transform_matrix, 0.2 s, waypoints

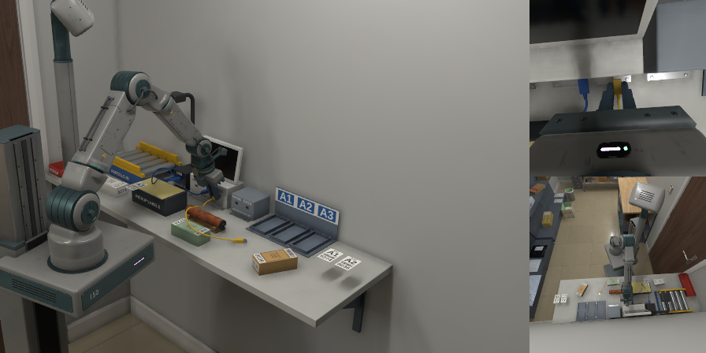R 172 579 52, 10 34 -93, 96 -27 0, 13. Base. Camera 1111 -1074 913, -38 84 -38, 90 43 5
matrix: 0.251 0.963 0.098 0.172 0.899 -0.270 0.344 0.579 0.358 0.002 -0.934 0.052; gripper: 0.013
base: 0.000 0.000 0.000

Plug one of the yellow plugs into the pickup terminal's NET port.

matrix: 0.248 0.963 0.106 0.176 0.888 -0.270 0.372 0.595 0.387 0.002 -0.922 0.053; gripper: 0.000
